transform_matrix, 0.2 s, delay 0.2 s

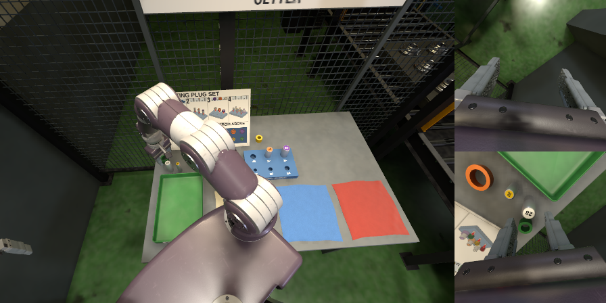R 529 -157 123, 0 0 -100, -19 98 -1, 46. L 446 379 262, 0 0 -100, 0 100 0, 94. Base. Head -43 57. Camera -5 -46 906, 39 -37 -84, -68 -73 0
right matrix: -0.982 -0.189 0.003 0.529 -0.189 0.982 -0.005 -0.157 -0.002 -0.005 -1.000 0.123; gripper: 0.046
left matrix: -1.000 0.000 -0.002 0.446 0.000 1.000 -0.002 0.379 0.002 -0.002 -1.000 0.262; gripper: 0.094
base: 0.000 0.000 0.000
head: -0.751 0.998

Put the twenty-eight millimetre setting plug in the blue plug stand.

right matrix: -0.982 -0.189 0.008 0.529 -0.189 0.982 0.001 -0.160 -0.008 -0.001 -1.000 0.080
left matrix: -1.000 0.000 -0.001 0.446 0.000 1.000 -0.001 0.378 0.001 -0.001 -1.000 0.262
head: -0.749 0.999
